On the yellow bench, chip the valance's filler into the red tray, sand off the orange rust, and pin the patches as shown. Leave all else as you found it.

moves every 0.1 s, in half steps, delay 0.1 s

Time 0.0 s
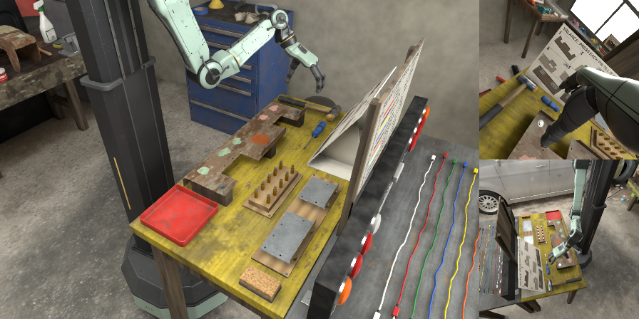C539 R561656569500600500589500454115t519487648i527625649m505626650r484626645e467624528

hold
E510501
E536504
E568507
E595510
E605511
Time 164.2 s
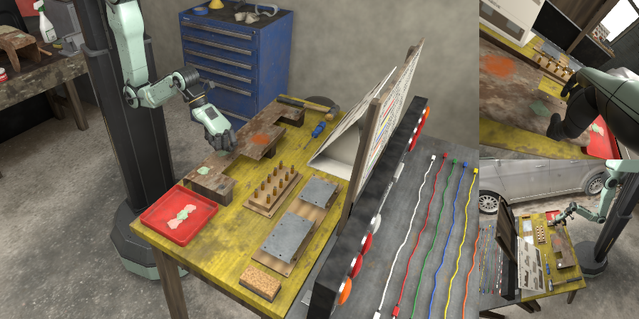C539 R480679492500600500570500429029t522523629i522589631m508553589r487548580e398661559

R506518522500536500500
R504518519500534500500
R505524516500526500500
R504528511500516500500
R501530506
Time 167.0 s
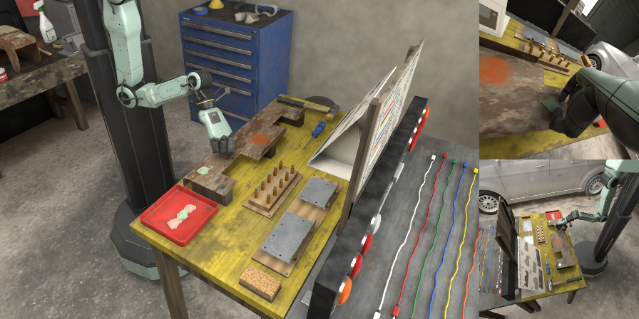C539 R481687498501600500544500410007t523536627i524572628m508553584r487548575e392660559

R502484499t500501501i500499502
Rt499503501i500497502
R500500500t500505500
R500500500t500505500i501495500
Rt500504500i501495500
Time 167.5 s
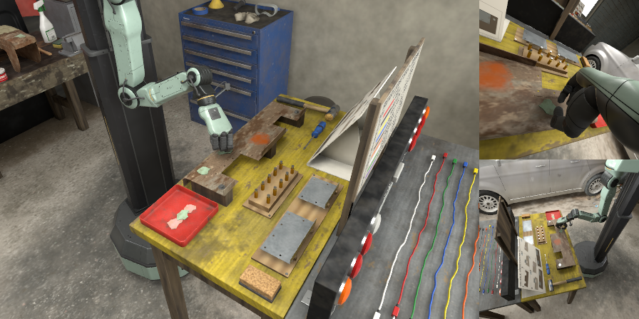C539 R482684498500600500544500410002t522539629i524569631m508552589r487548579e393660559

Rt500504500i501495500
Rt500502500i500502500
R499498498500496500500i499504500
R499494494500490500500t500501500i499503500
R497490490500484500500t500498500i499504500
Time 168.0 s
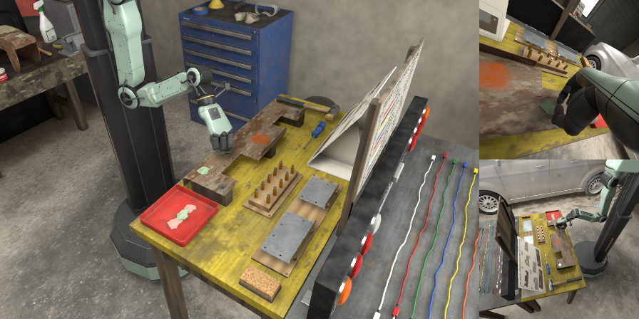C539 R481683498500600500545500411000t522544629i525567631m508553590r487548579e393660559

R496488486500478500500t500499500i500501500
R496486481500474500500t500496500i500504500
R495482480500470500500t500499500i500501500
R495482480500468500500t500497500i499504500
R495482480500470500500t500500499i499500500
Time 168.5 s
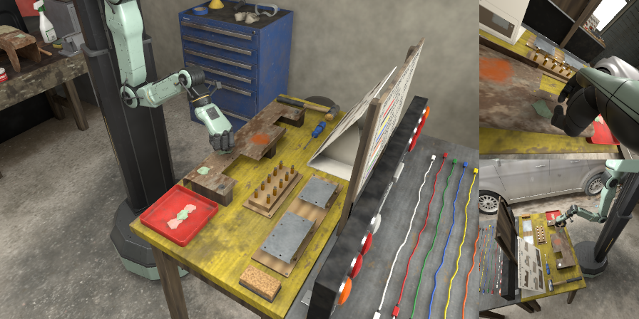C539 R480680494500600500564500423001t522542629i524571631m508553590r487548579e396660560

R496484481500472500500t500497500i500503500
R495486484500474500500t500499500i500500499
R496490489500482500500t500496501i500504500
R498492492500488500500t500494501i499506500
Rt500491501i499509500
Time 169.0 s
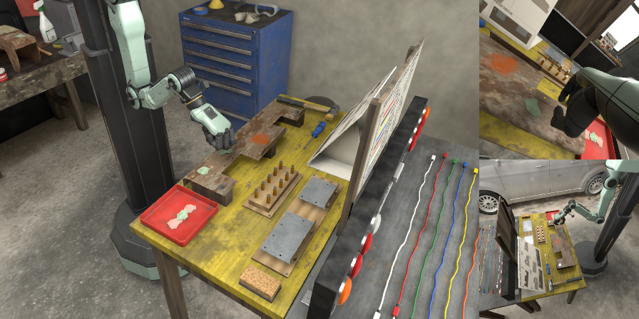C539 R479676489500600500581500442004t522539629i524573630m508553590r487548579e401661557

R499500498500498500500t500490500i498510500
Rt500489500i499511500
hold
Rt500496500
hold
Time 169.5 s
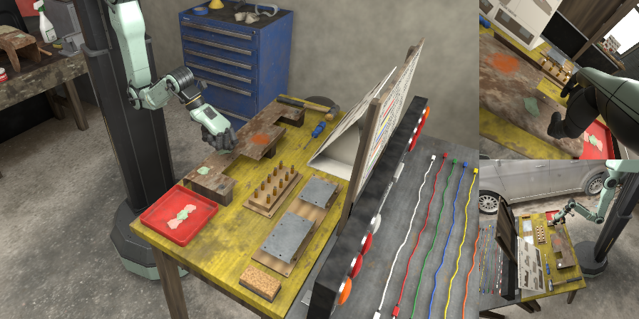C539 R479675488500600500583500445026t522525629i522588631m508553590r487548579e401661557

hold
R502502503500506500500
R504504507500514500500
R504508511498524501500
R505510516498530501500
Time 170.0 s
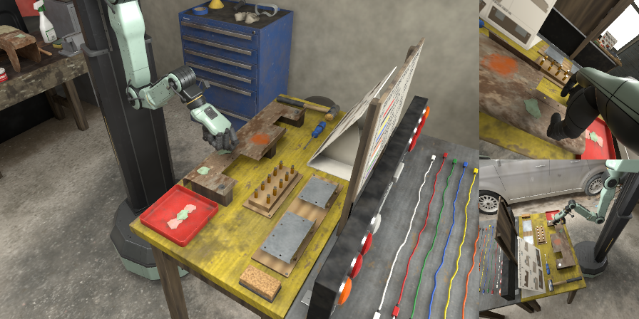C539 R480676489500600500579500438028t522524629i522590631m508553590r487548579e401661557

R506512518500534500500
R508512518500536500500
R508514518500536500500
R507514519500536500500
R507514519500536500500
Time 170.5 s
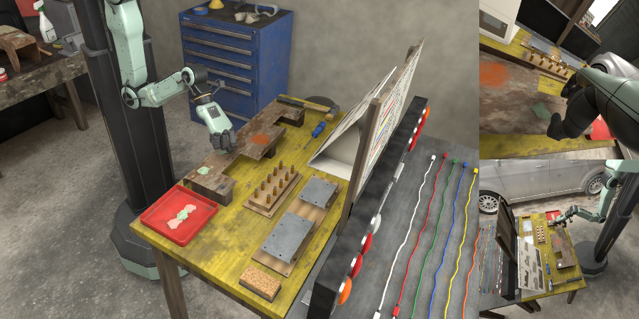C539 R482680494500600500553500415028t522524629i522590631m508553590r487548579e396660558

R507512517500534500500t500499500
R506510515500534500500
R505512513500534500500
R505518513500526500500
R505524513501516502500
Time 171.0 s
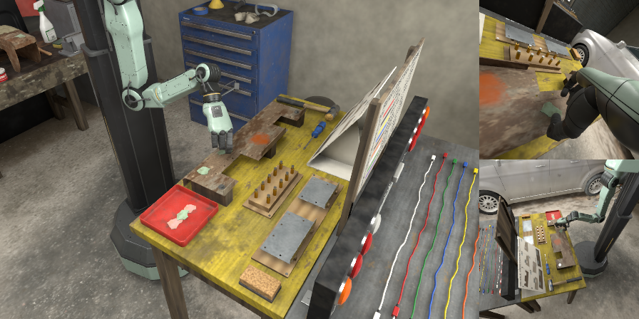C539 R483683499500600499523499403029t522523629i522590631m508553590r487548579e398661556

R502528508
R501528502
R500516500
R500504500
Rt500500499
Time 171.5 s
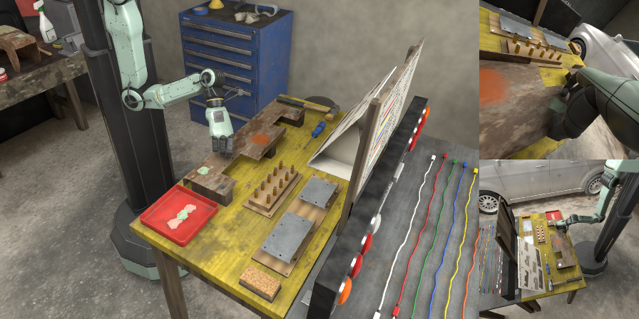C539 R484689500499600500518500402029t522523629i522589630m508553590r487548579e397661555

Ri499500500
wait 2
Rt500503500i500497500
Rt500504500i501495500
hold
Rt500504500i501495500
Ri500495500
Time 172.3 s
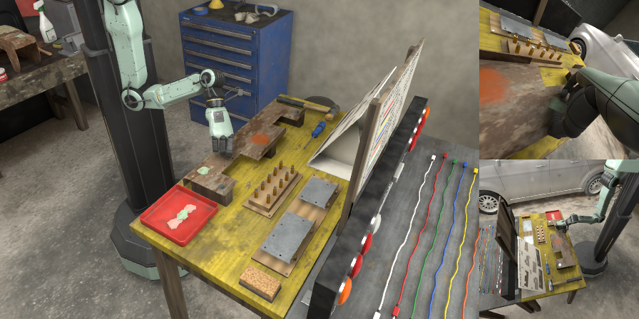C539 R484689500499600500518500402023t522527628i523585630m508553590r487548579e397661555

Rt500503500
Rt500503500i500496500
Rt500503500i501496500
Rt500503500i501496500
Rt500499500i500500501
Rt500501499i500498499m500500499r500500499
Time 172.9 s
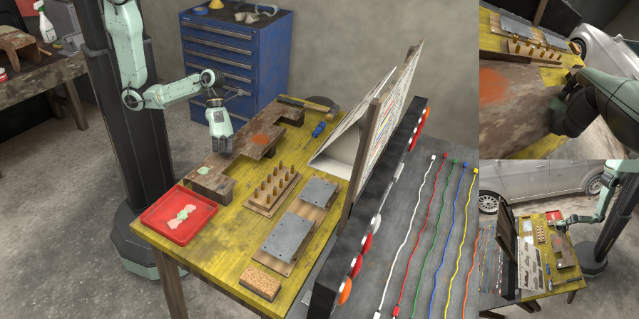C539 R484689500499600500518500402015t522531629i524579631m508553590r487548579e397661555

Rt500503498i500496498m500499496r500500496
R500496500t500505499i501494498
R500488500m500500496r500500496
R500482500m500500496r500500497
R500480500t500505498m500500496r500500497
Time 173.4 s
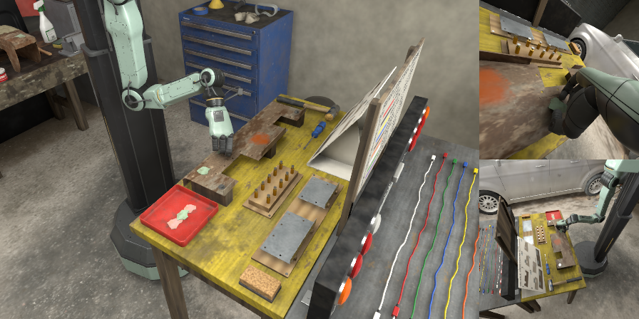C539 R484688500500600500518500402014t523532629i523578631m508552586r487549575e398661555

R500476500m500500496r500501497
R500472500
R500478500m500500496r500501497
R500490500
Rm500501497r500501497
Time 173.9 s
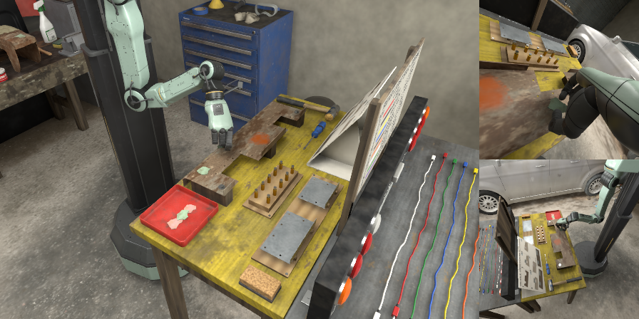C539 R484682500500600500518500402014t523532629i523578631m508552580r486550571e400661554

hold
hold
R513488490m500501499r500501499
R521480476
R504484459500492500500
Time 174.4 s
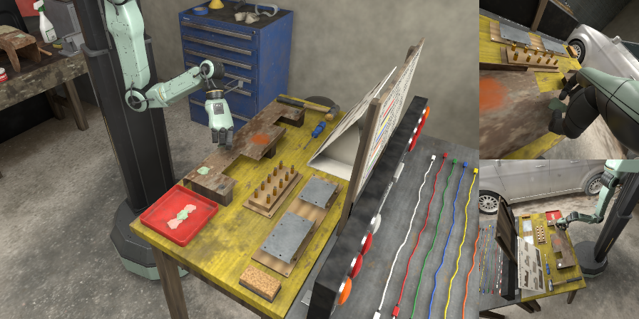C539 R485680499500600500518500402015t523532629i523578631m508553577r486551568e402661554

R483490443500482500500
R465494435500478500500
R458498432499476498500
R457500430499476498500
R460500431497476499500
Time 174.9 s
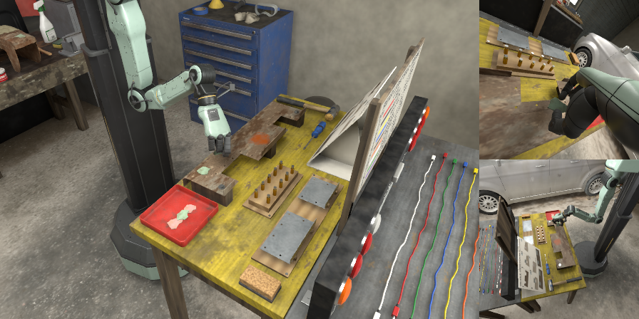C539 R480678484500600501534501406015t523532629i523578631m508554576r486551567e404661554

R460500431497476499500
R456500428498476501500
R454500425498476501500
R453500423500476500500
R451500420500474500500
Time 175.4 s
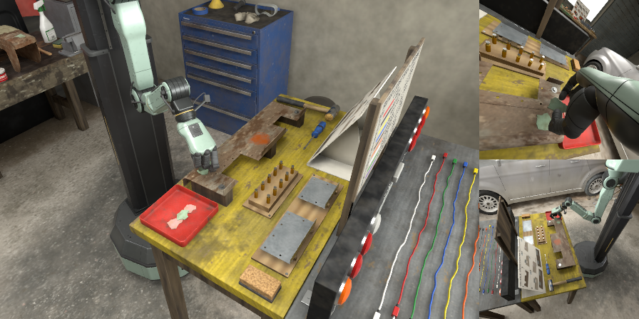C539 R468678464500600500556500417015t523532629i523578631m508554576r486551567e407661550

R451498415498472501500
R449498412498470501500
R449500416498470501500
R458506432500472500500
R469522446500476500500
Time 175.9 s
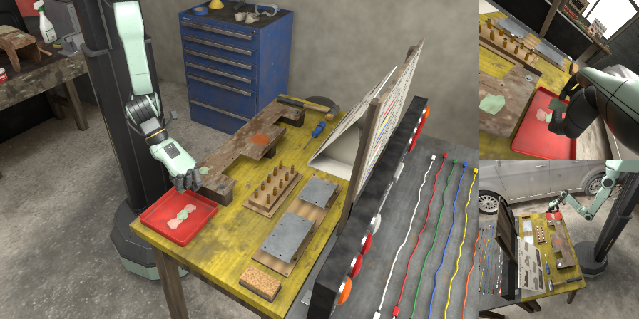C539 R454678440500600500577500436015t523532629i523578631m508554576r486551567e410659531

R477552460
R483574475498498501500
R491578489
R499570498
R501552502
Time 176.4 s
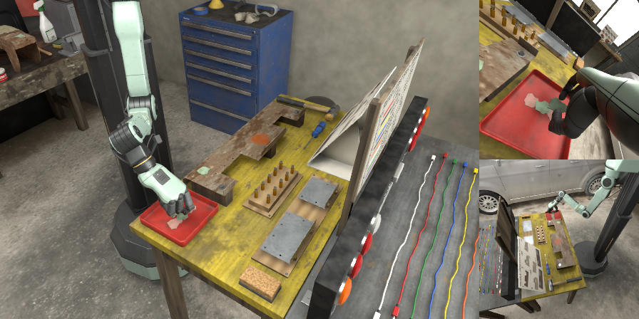C539 R448693430500600501583501445015t523532629i523578631m508554576r486551567e409657525

R501532502
R501514502
hold
hold
hold
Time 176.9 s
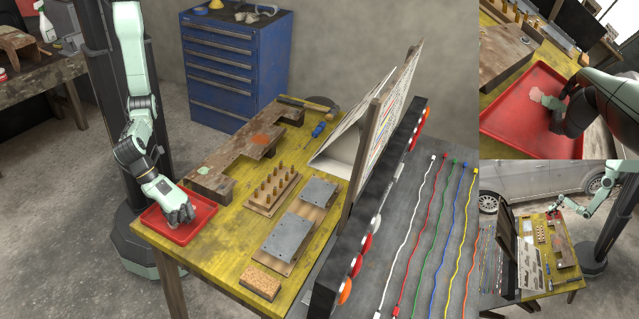C539 R448701430499600500583500444015t523532629i523578631m508554576r486551567e409658527

Rt499504498i500495498
Rt499502499i500498499
Rt500499500i501500500
Ri500501500
Rt500498500
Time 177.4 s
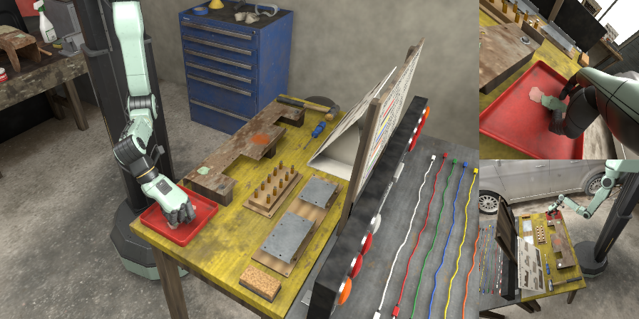C539 R448701431499600500583500444015t522532629i524579631m508554576r486551567e409658527

Rt500497500i499504500m500499503r500499503
Rt500496500i499506500m500499508r500499506
Rt500498499m500498509r500499506
Ri500502499m500499508r500499507
Rm500500505r500499506
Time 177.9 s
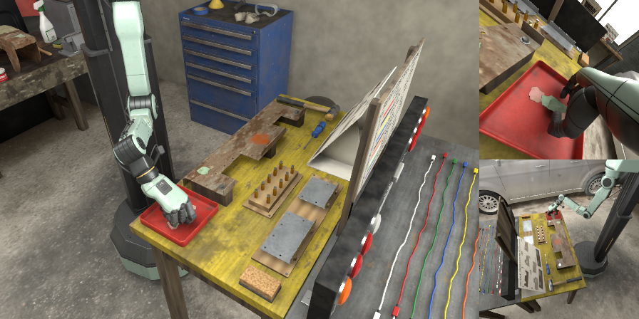C539 R448701431499600500583500444021t523528629i522585631m508552585r487550573e409658527

Rm500501504r500499505
Rr500499503
hold
hold
R500484500t500499500i500501500
R500464500t500498500i500502500
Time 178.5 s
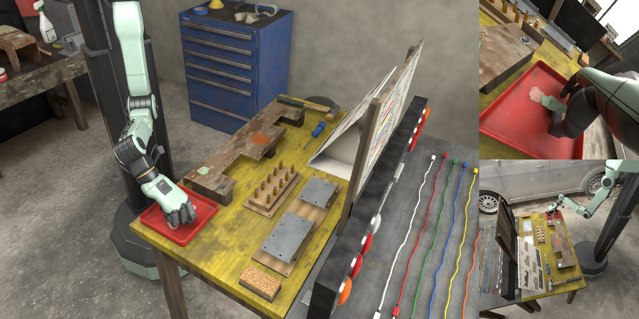C539 R448701431499600500583500444021t522528628i523584630m508553589r487548580e409658527

R500442500i500503500
R501426502
R505416509t499497500i499503500
R510418522502500499500
R522442550t500498500
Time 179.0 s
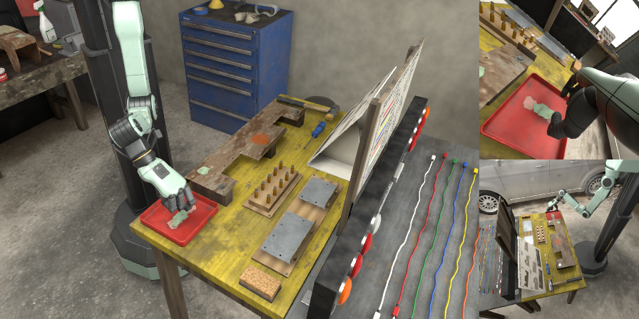C539 R448684431500600499583500444026t522525628i523588630m508553589r487548580e409657524

R532472576
R538492589
R538498589
R534502579
R530502568
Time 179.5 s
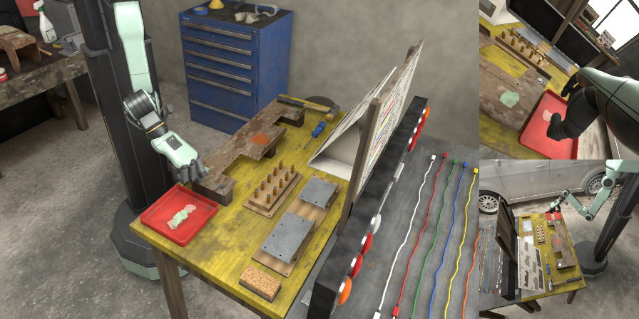C539 R457675451500600499583500444028t522523628i522589630m508553589r487548580e409660537

R522500550
R515500533
R507502517
hold
hold
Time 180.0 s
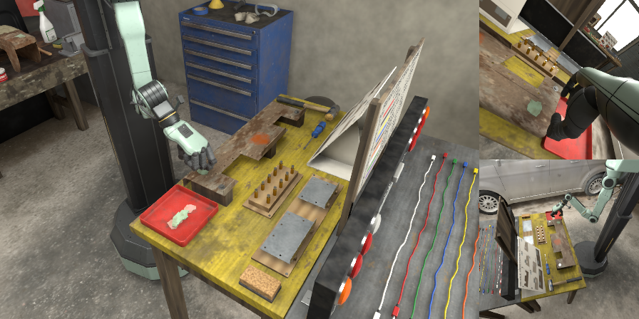C539 R462675464500600500583500444028t522523628i522589630m508553589r487548580e408661546

hold
hold
hold
hold
R501502502500506500500
R500504504500514500500
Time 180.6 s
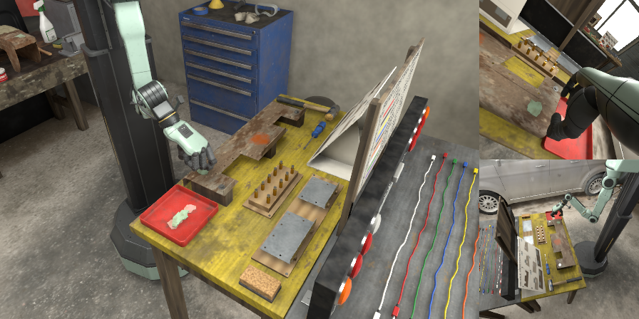C539 R462675463500600500583500444028t522523628i522589630m508553589r487548580e408661546

R502506508500522500500
R503508512500528500500
R504510514500534500500
R504512514500536500500
R504510511497536499500
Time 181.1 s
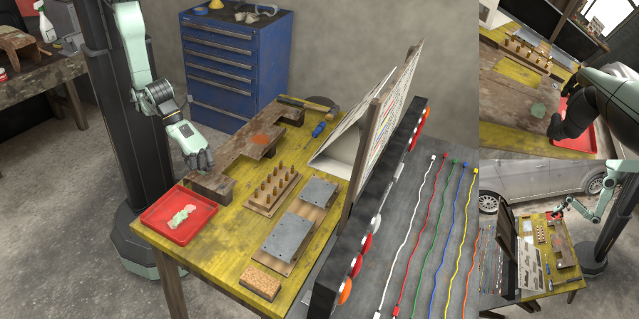C539 R463678466500600501568501427028t522523628i522589630m508553589r487548580e405661552

R503512512498536501500
R504512514500536500500
R505510513500536500500
R504510511500534500500
R503512512500534500500
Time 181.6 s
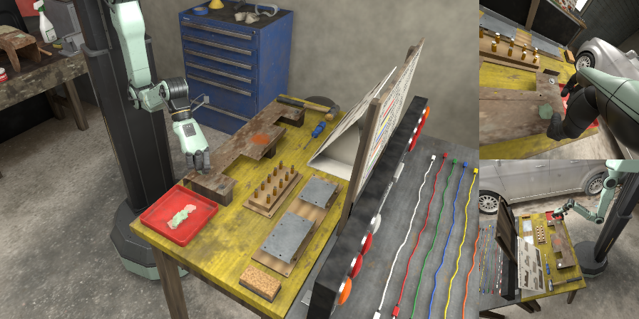C539 R464681469500600500538500407028t522523628i522589630m508553589r487548580e402661557

R502510511500536500500
R502508508500534500500
R502516508500524500500
R503526510501516502500
R501530506
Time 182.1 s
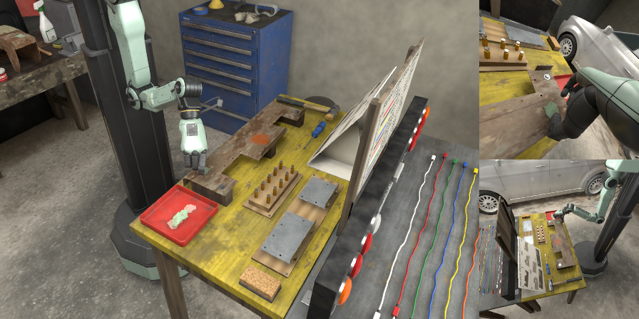C539 R465684472501600500508500400028t522523628i522589630m508553589r487548580e401661557

R501526502500502500500
R500516500
hold
hold
Rt500502500i500498500
Rt500505500i501495500
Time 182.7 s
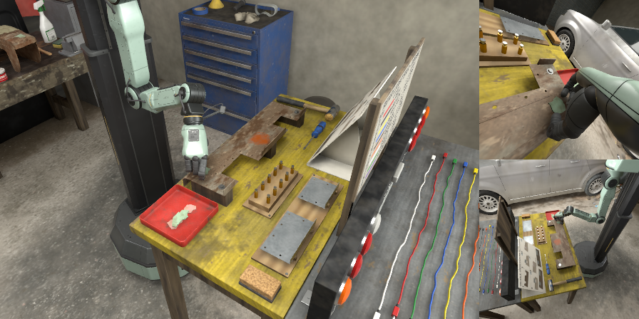C539 R465689473500600500504500400028t522523628i522589630m508553589r487548580e399661558

hold
Rt500504500i501495500
Rt500503500i500495500
Ri500495500
Rt500498500i500499500
Rt500500499i500498499m500500499r500500499
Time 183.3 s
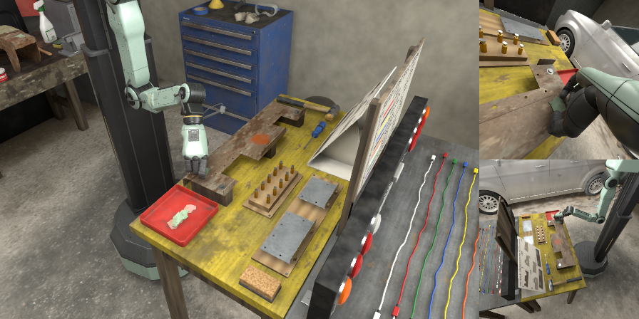C539 R465689473500600500504500400019t522528629i523582631m508553589r487548580e399661558

Rt501503499i501496498m500499496r500500496
Rt501506499i501495498
Rt500505499m500500496r500500496
R500494500i501494498m500500496r500500497
R500486500m500500496r500500497
R500480500m500500496r500501497
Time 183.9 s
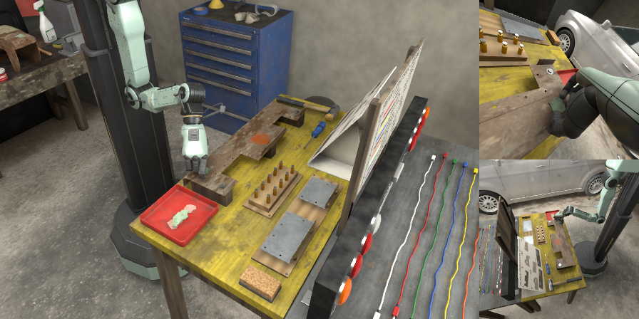C539 R465689473500600500504500400019t523529629i523582630m508552584r487548575e400661558

R500478500m500500496r500501497
R500474500
R500472500m500500497r500501497
R500482500
Rm500501498r500501497
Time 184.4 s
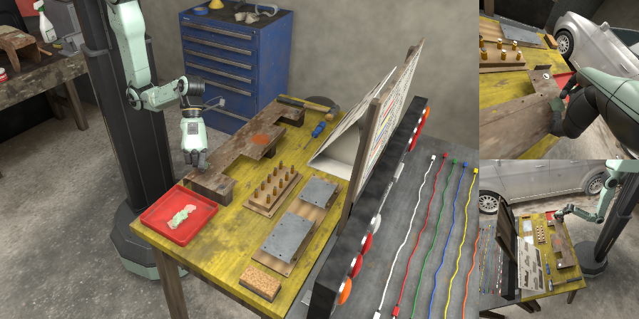C539 R465682473500600500504500400019t523529629i523582630m508552578r487550570e401661556

hold
hold
R513490490
R523480480500498500500
R515484473500488500500
